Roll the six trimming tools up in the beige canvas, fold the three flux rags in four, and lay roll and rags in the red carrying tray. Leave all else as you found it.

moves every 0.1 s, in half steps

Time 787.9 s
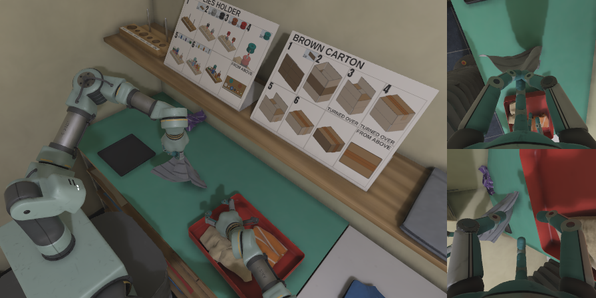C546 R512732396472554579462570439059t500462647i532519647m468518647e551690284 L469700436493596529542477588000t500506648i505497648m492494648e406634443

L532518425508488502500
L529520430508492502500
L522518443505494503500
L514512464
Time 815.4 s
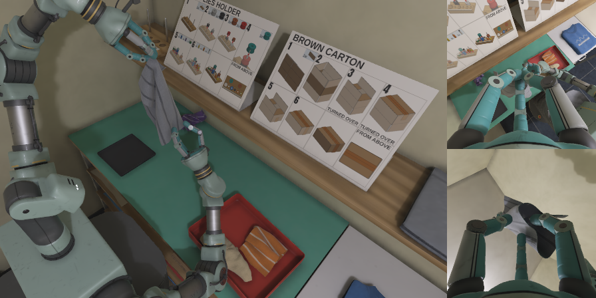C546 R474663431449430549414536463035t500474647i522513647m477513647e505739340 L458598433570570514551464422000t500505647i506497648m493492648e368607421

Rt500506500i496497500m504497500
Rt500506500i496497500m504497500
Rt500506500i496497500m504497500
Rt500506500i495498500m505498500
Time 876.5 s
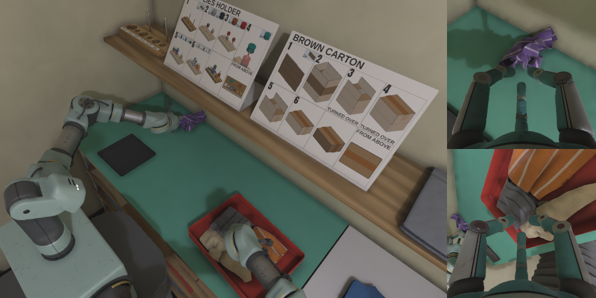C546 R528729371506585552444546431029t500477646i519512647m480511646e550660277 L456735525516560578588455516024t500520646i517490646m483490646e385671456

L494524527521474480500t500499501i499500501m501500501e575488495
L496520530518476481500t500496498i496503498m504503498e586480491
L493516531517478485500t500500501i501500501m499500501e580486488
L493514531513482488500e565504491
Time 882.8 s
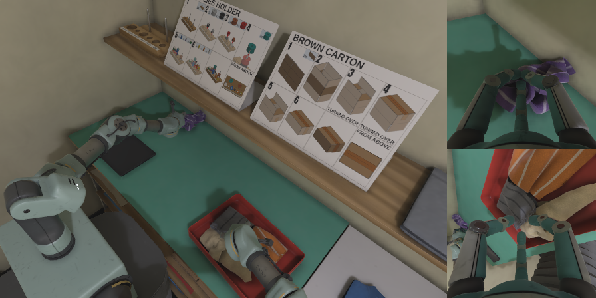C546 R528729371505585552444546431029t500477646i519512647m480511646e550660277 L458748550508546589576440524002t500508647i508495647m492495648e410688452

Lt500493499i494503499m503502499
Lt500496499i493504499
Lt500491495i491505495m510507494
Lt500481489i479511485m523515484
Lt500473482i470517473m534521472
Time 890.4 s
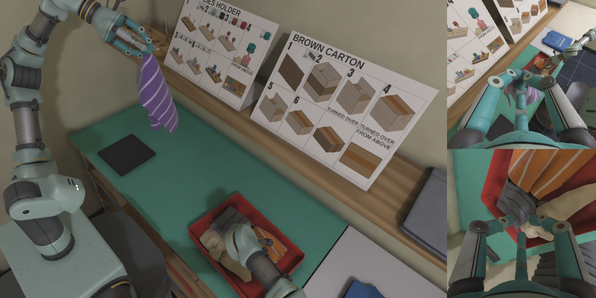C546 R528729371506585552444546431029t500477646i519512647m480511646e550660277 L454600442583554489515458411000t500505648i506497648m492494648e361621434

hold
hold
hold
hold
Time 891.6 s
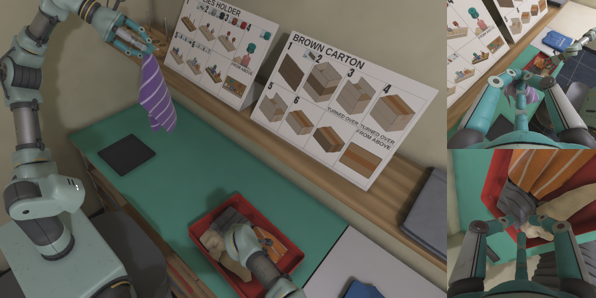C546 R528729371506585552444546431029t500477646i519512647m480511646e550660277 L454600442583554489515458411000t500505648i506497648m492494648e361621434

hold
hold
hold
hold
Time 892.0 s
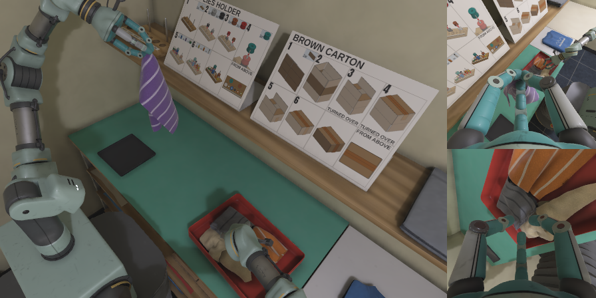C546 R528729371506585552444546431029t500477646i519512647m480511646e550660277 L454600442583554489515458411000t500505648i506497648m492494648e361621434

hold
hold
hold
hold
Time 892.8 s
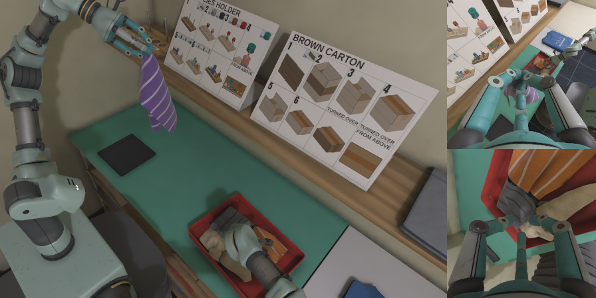C546 R528729371506585552444546431029t500477646i519512647m480511646e550660277 L454600442583554489515458411000t500505648i506497648m492494648e361621434

hold
hold
hold
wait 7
R493486505505500507500
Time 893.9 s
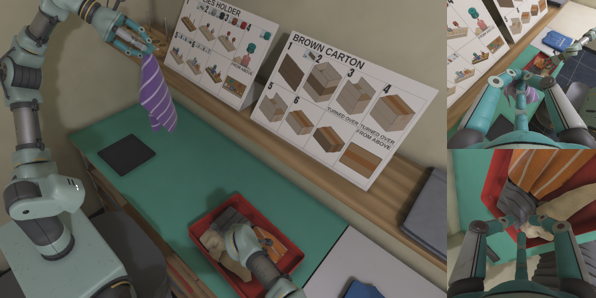C546 R528729371506585552444546431029t500477646i519512647m480511646e550660277 L454600442583554489515458411000t500505648i506497648m492494648e361621434

R487474514509498514500
R480458527516496522500
R474448535523496529500
R469440541526494534500
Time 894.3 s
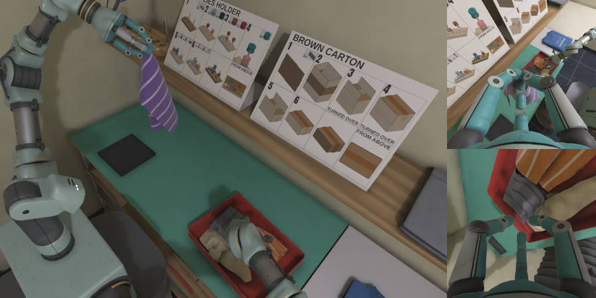C546 R525724374496581558440545434029t500477646i519512647m480511646e550661275 L454600442583554489515458411000t500505648i506497648m492494648e361621434

R467438542530492535500
R464438544530490535500e501514496
R464440544530490535500
R464442544528490534500
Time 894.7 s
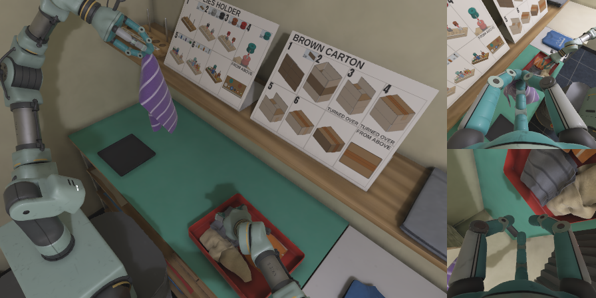C546 R519714382478569569435543438029t500477646i519512647m480511646e550664274 L454600442583554489515458411000t500505648i506497648m492494648e361621434

R462444543528490532500
R461446541530488533500
R459450540530488531500
R459452540533486529500
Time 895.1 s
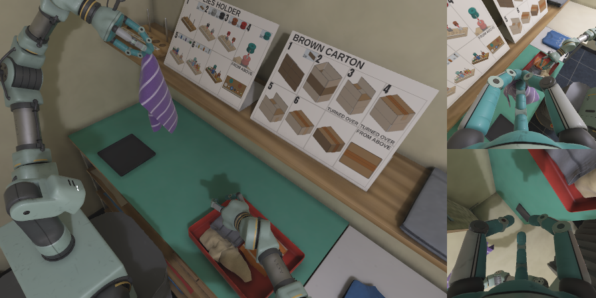C546 R513706389464554576431540440029t500477646i519512647m480511646e551669276 L454600442583554489516458411000t500505648i506497648m492494648e361621434

R458452542535486528500
R458454542535486526500
R456456542536484524500
R456456542538484522500
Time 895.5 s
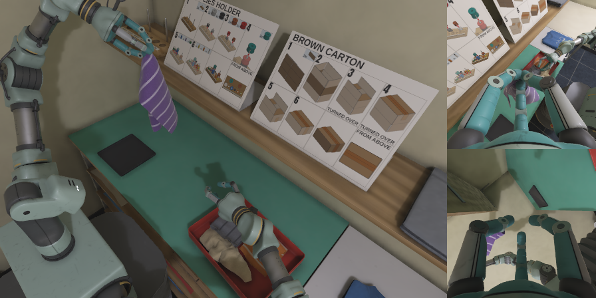C546 R506697397450530581430541442029t500477646i519512647m480511646e552679281 L454600442583554489515458411000t500505648i506497648m492494648e361621434

R454458544541482521500
R454460544541482519500
R455462540541482517500
R462468535536486514500
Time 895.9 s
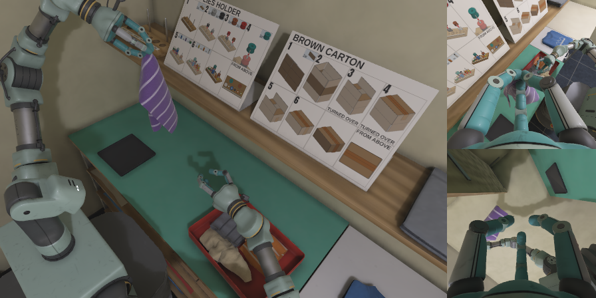C546 R498690404440506579431546444029t500477646i519512647m480511646e550697290 L454600442583554489516458411000t500505648i506497648m492494648e361621434

R470474526530490512500
R481484514519494508500
hold
hold
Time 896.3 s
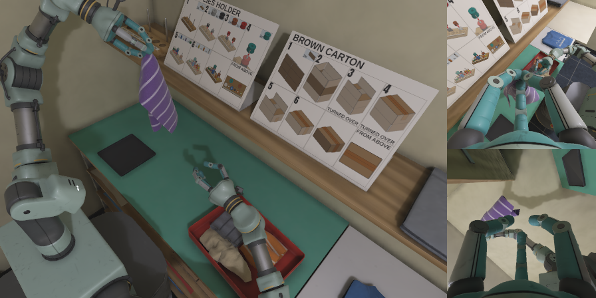C546 R494687408436493577431550447029t500477646i519512647m480511646e547708296 L454600442583554489515458411000t500505648i506497648m492494648e361621434

hold
hold
hold
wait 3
R499496496e502490498
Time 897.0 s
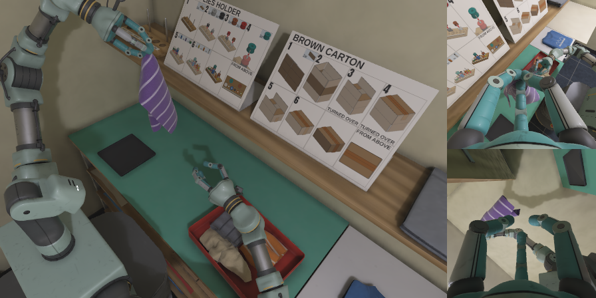C546 R494687408436492576431550447029t500477646i519512647m480511646e547708296 L454600442583554489515458411000t500505648i506497648m492494648e361621434

Re507476497
Re511462496
Re513458497
Re513456499
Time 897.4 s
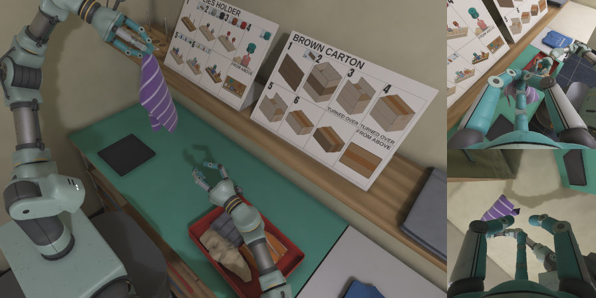C546 R494687408436492576431550447029t500477646i519512647m480511646e548703295 L454600442583554489515458411000t500505648i506497648m492494648e361621434

R500498498e513454499
Re510458500
Re508462502
Re507460504
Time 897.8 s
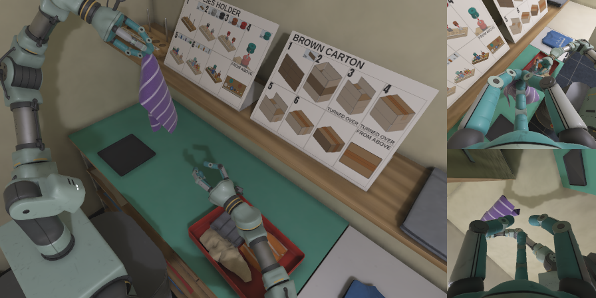C546 R494687408436492576431550447029t500477646i519512647m480511646e550696295 L454600442583554489515458411000t500505648i506497648m492494648e361621434

Re507460504
Re507458504
Re505462507
Re505456505
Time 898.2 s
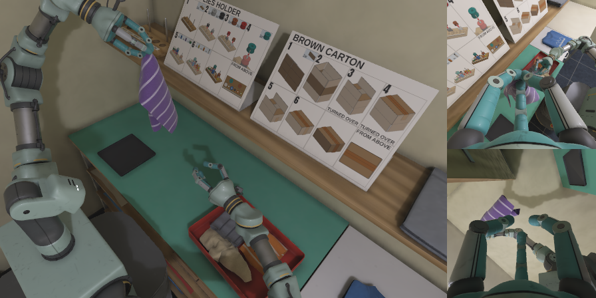C546 R494687408436492576431550447029t500477646i519512647m480511646e551690295 L454600442583554489515458411000t500505648i506497648m492494648e361621434

hold
hold
hold
hold
hold
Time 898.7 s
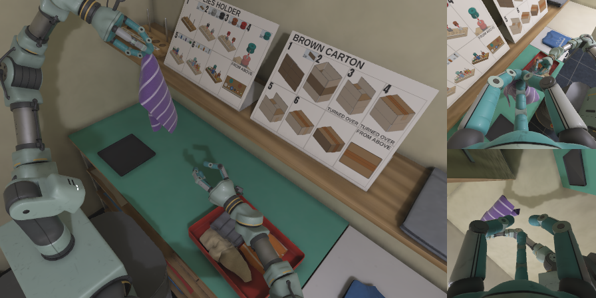C546 R494687408436492576431550447029t500477646i519512647m480511646e552686295 L454600442583554489515458411000t500505648i506497648m492494648e361621434

R496494501501498506500 L499496496
R491490506499496514500 L499492496
R485486513499492524500 L499486496
R482482519499490533500 L498482498
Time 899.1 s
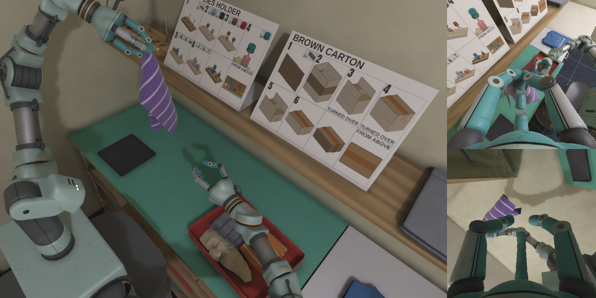C546 R493686409435489575429545446029t500477646i519512647m480511646e551688297 L454599442583554489515458411000t500505648i506497648m492494648e361621434

R477480522500488537500 L498480498500500500500
R477480524500488541500 L498480498
R475478523498488540500e484542548 L499480496
R475478523498488540500 L499480496
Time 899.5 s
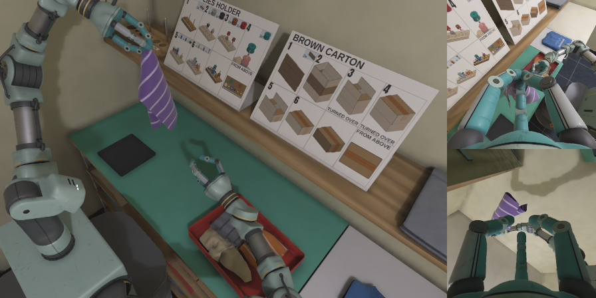C546 R490683413434475571425529441029t500477646i519512647m480511646e549696304 L454596442583554489515458411000t500505648i506497648m492494648e363619432

R477478522498488540500 L499480496
R475478521500488541500 L499480496
R477480524500488541500 L499480496
R475478521500488541500 L501480496
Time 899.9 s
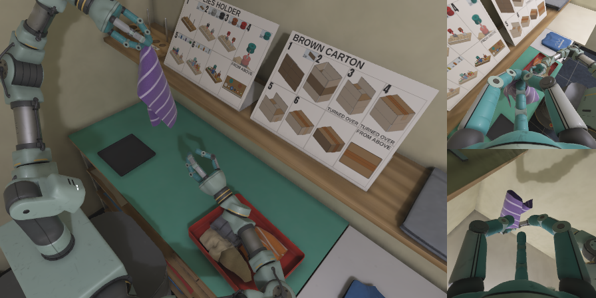C546 R486679417437461567425512435029t500477646i519512647m480511646e546703311 L454593442583554489515458411000t500505648i506497648m492494648e365617431

R480482518499490535500 L499482496
R483484513499492526500 L499484496
R490490508501494516500
hold
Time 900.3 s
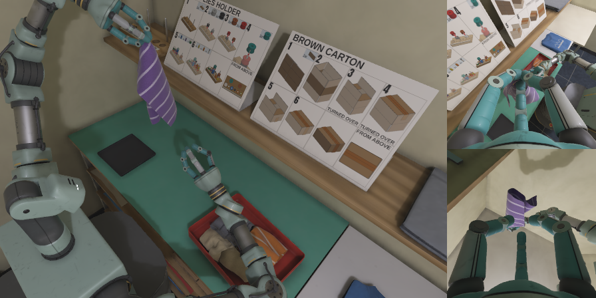C546 R483677420440451564427499431029t500477646i519512647m480511646e542710316 L453591442583554489515458411000t500505648i506497648m492494648e366615430

R498496500
hold
R499496496
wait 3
L501498494
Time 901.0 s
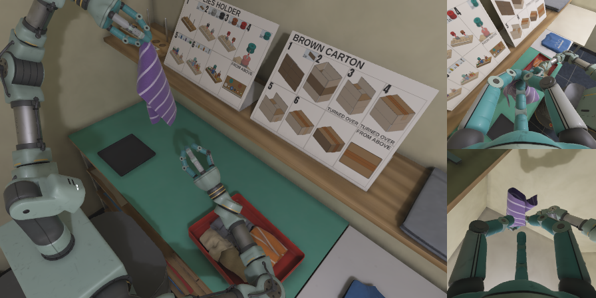C546 R483676420441450563428498431029t500477646i519512647m480511646e542710317 L453591442583554489516458411000t500505648i506497648m492494648e366615430

hold
hold
L501496496
hold
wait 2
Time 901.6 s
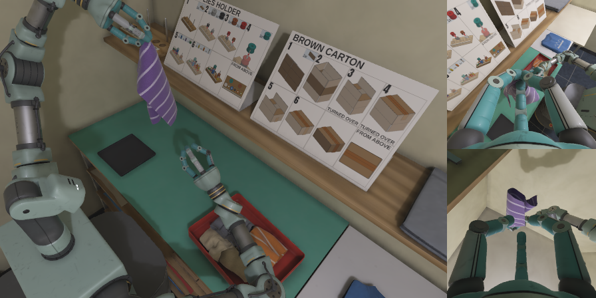C546 R483676420441450563428498431029t500477646i519512647m480511646e542710317 L454591442583554489516458411000t500505648i506497648m492494648e366615430

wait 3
R496496499501496506500 L499496496
R491494504501492513500 L499492496
R485492513502486521500 L499488496
R479492520503482527500i499499500 L499484496
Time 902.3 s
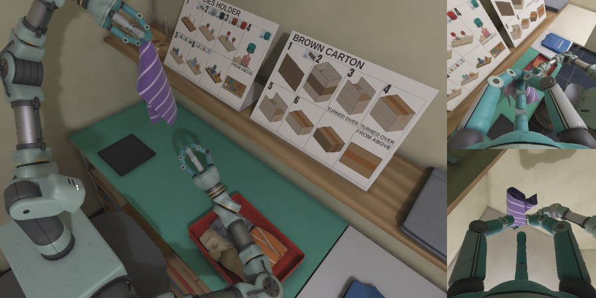C546 R482676421441446560431495428029t500477646i519512647m480511646e540711319 L454590442583554489516457411000t500505648i506497648m492494648e367615430

R476492526502480531500t500501500i500499500 L499482496
R472492527503478533500 L501480496
R472490525503478533500 L501480496
R472490525503476533500i499500500 L501480494
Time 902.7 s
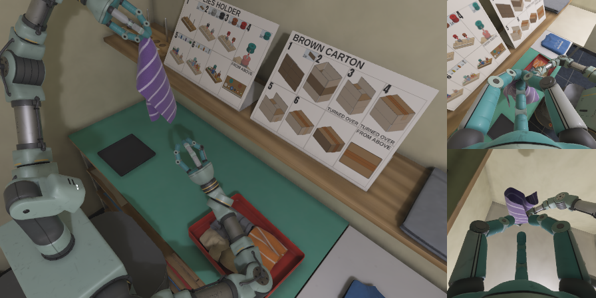C546 R478675425445435553442484420028t500478646i519511647m480511646e534716328 L454588442583554489515457411000t500505648i506497648m492494648e368613428

R474490525503478533500t500503499i495497498m505497498 L501482494
R474490525503478533500t500499500i499500500m500499500 L499482494
R474490525503478533500t500500501m500500501 L499482496
R472490525503478533500t500499501i501501501m499501501 L499480496
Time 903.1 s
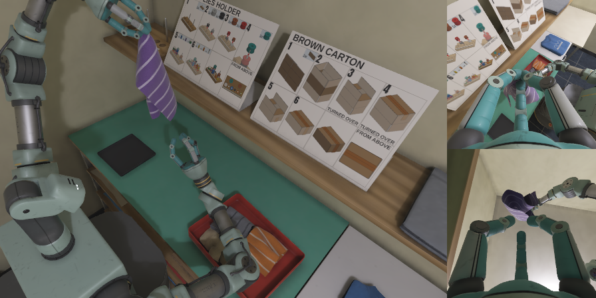C546 R474673430452424545456476413026t500478646i517510646m482510646e526720337 L454585442583554489515457411000t500505648i506497648m492494648e370611427

R477490520502480529500t500504499i496498498m504498498 L501484496
R483492515503484523500t500501500i501500500m501500500e461504539 L501486496
R490494508
Ri502501501
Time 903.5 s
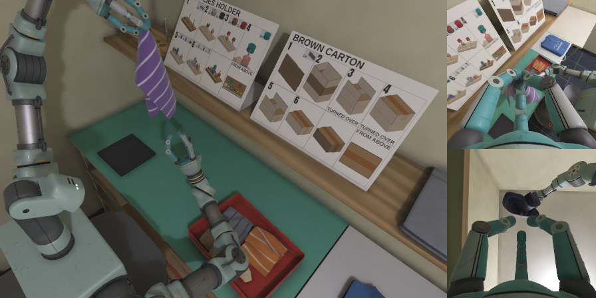C546 R471672433459418539468473409024t500480647i517510646m483510646e519721344 L454583442583554489515458411000t500505648i506497648m492494648e372609425

Rt500499500
hold
hold
R499496496
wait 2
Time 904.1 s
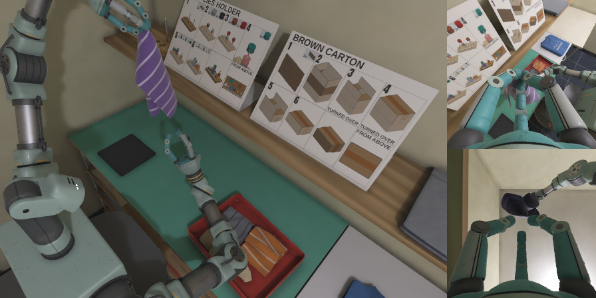C546 R471672433460417539469473409026t500479647i518510646m482511647e519721344 L454583442583554489515458411000t500505648i506497648m492494648e372609425

hold
hold
hold
hold
hold
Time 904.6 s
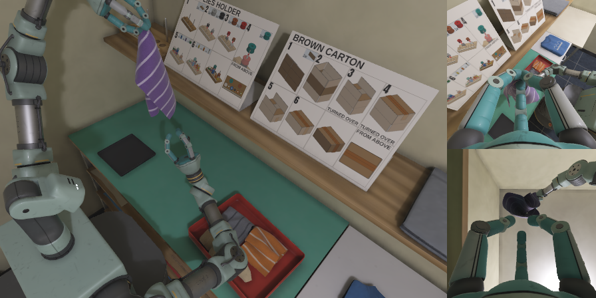C546 R471672433460417539469473409026t500479647i518510646m482511647e519721344 L454583442583554489515458411000t500505648i506497648m492494648e372609425

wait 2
R500496498501498504500 L504498491
R500494498503496507500 L510498484
R500492500504494509500 L517498477
R500490502506494511500 L524496472
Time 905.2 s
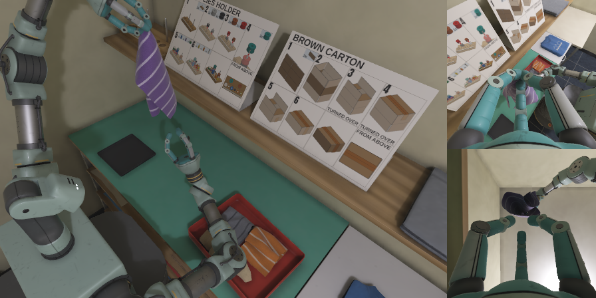C546 R471671434461416537471473408026t500479647i518510646m482511647e518722345 L455583440583554489516457411000t500505648i506497648m492494648e372609425

R499490506507492514500 L527496469
R498488508509492516500 L527498467
R498486512509490516500 L527498467
R497484514509490516500 L527498467
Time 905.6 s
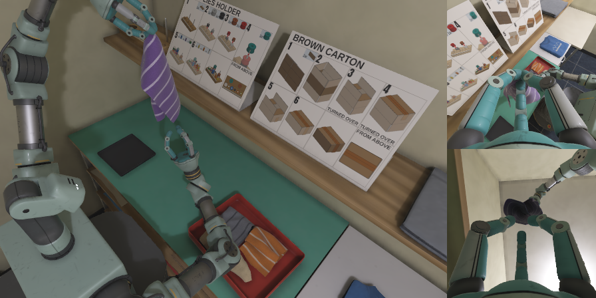C546 R471670435467411532478475406026t500479647i518510646m482511647e513722349 L459583436583554489516458411000t500505648i506497648m492494648e374609425

R499482516508490518500 L527498469
R498480520508488518500 L525498466e512494492
R497478524508488518500 L525496468e512492492
R494478527509488516500 L525496468
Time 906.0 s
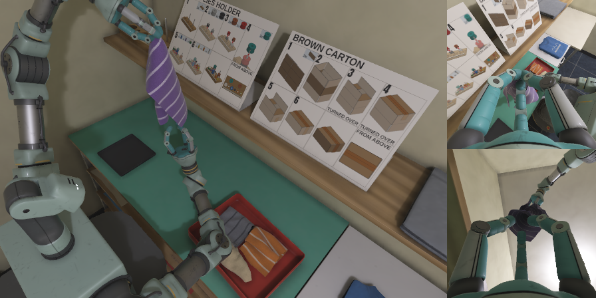C546 R471667439474407526486477404026t500479647i518510646m482511647e506721356 L463583431583554489516458411000t500505648i506497648m492494648e375608424

R493478525507490514500 L522496474
R494482519506490511500 L517498479
L511498486
R499492504
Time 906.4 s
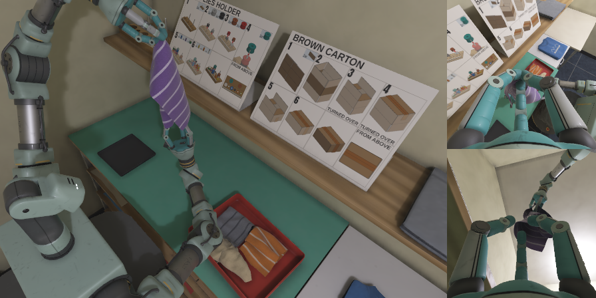C546 R470665443479404521493480402026t500479647i518510646m482511647e499718362 L466583428583554489516458411000t500505648i506497648m492494648e376607423

hold
hold
hold
L499498496
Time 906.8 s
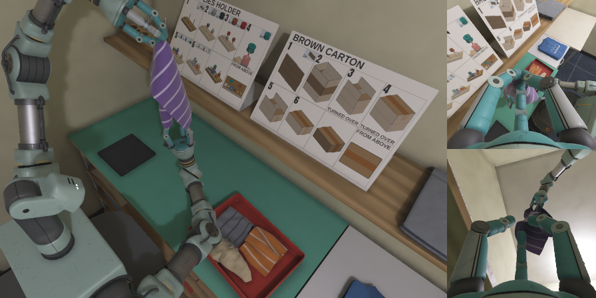C546 R470665443479404520494480402026t500479647i518510646m482511647e498718362 L467583428583554489515458411000t500505648i506497648m492494648e377607423

hold
hold
R499490494
R499484494
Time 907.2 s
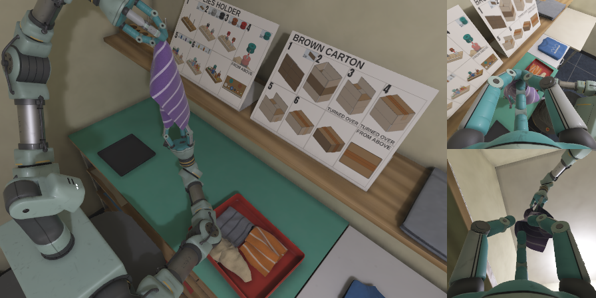C546 R470664443479404521494480402026t500479647i518510646m482511647e498718362 L467583428583554489515458411000t500505648i506497648m492494648e376607423

R500474492
R498468491
R496462489
R496462491
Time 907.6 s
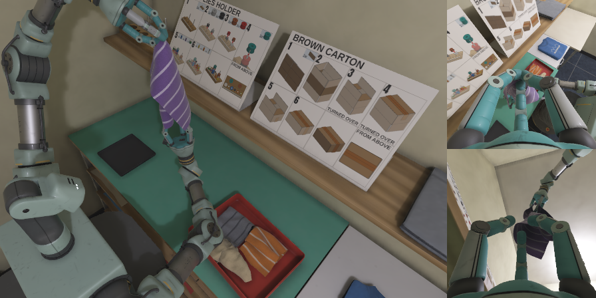C546 R470660442479404521494480402026t500479647i518510646m482511647e500717362 L467583428583554489515458411000t500505648i506497648m492494648e376607423

R496466491
R498472491
R499482494
hold
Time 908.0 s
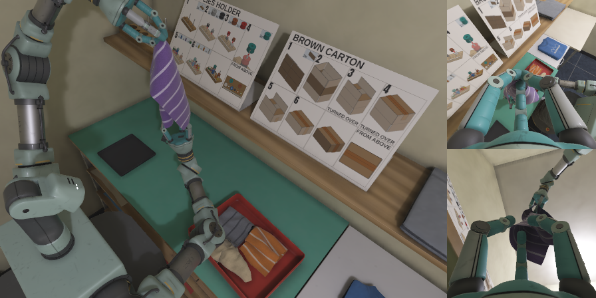C546 R469656442479404521494480402026t500479647i518510646m482511647e501716362 L467583428583554489515458411000t500505648i506497648m492494648e376607423

hold
hold
hold
hold
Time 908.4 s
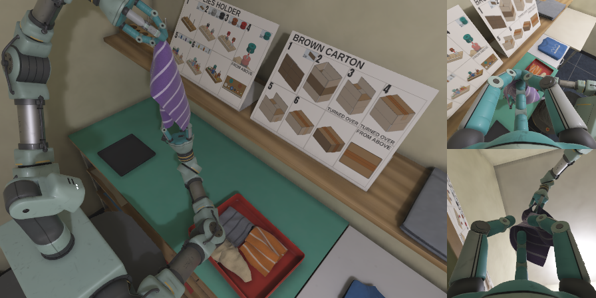C546 R470656442479404521494480402026t500479647i518510646m482511647e501715362 L467583428583554489516458411000t500505648i506497648m492494648e376607423

hold
hold
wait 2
R501492494
R503488495
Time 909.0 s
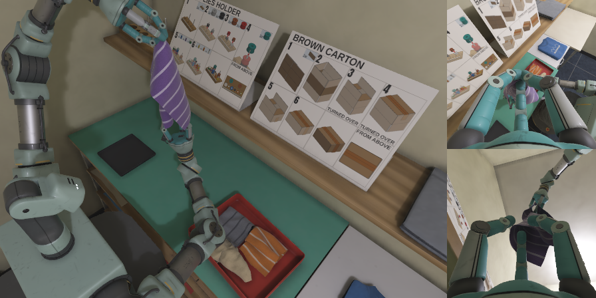C546 R469656442479404521494480402026t500479647i518510646m482511647e501715362 L467583428583554489515458411000t500505648i506497648m492494648e376607423

R504482493
R506478493
R504474493
R504472493
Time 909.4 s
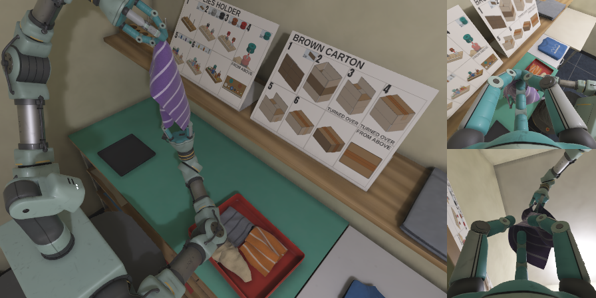C546 R470653441479404521494480402026t500479647i518510646m482511647e503714361 L467583428583554489515458411000t500505648i506497648m492494648e376607423

R502472492e509482506
R500472492
R500472492
R498472491
